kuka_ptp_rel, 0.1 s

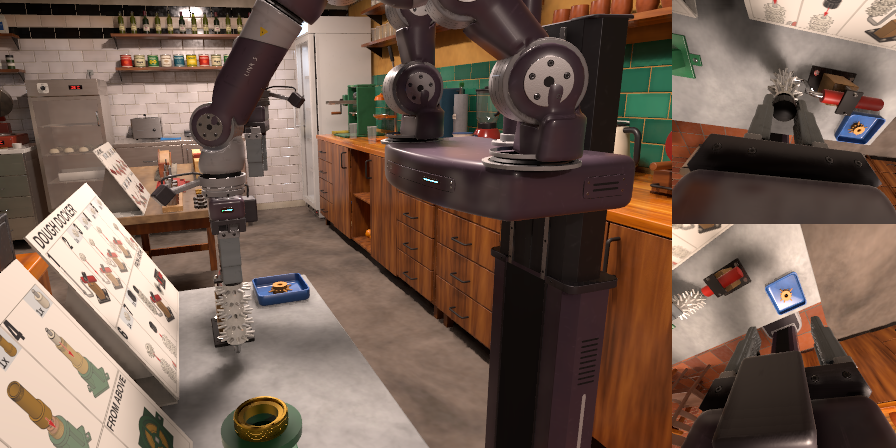R joints 8 0 38 102 1 40 6, 383 -236 281, 0 1 -100, -25 -97 -1, 73. L joints -22 39 26 80 0 35 -158, 472 23 159, 0 0 -100, -1 -100 0, 31. Torso joints 825. Base. Camera 519 760 420, -28 -93 -26, -96 29 -3

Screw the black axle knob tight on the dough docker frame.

L: PTP_REL {A1 -0.01, A2 0.05, A3 -0.03, A4 -0.06, A5 -0.09, A6 0.11, A7 -0.62}
L: GRIP(17.5)
